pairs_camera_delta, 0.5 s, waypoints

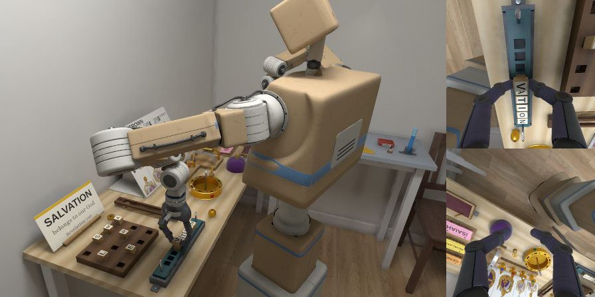R 192 -64 1364, -4 91 42, 16 42 -89, 34, tips 0 -26 146, 0 25 147. L -144 289 936, -4 91 42, -94 -17 28, 19, tips 0 19 145, 0 -17 146. Base. Camera 725, 4 -91 -42

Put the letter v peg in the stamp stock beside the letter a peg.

R: position x=+0 y=+0 z=+0 rotation rx=+0.0 ry=+0.0 rz=+0.1 grip=-1 thumb thumb_x=+0 thumb_y=+0 thumb_z=+0 index index_x=+0 index_y=+0 index_z=+0 | L: position x=+0 y=+10 z=+5 rotation rx=+0.1 ry=-0.1 rz=+0.0 grip=-15 thumb thumb_x=+0 thumb_y=-19 thumb_z=-8 index index_x=+0 index_y=+27 index_z=-13 | base forward=+0 left=+0 turn_left=+0.0
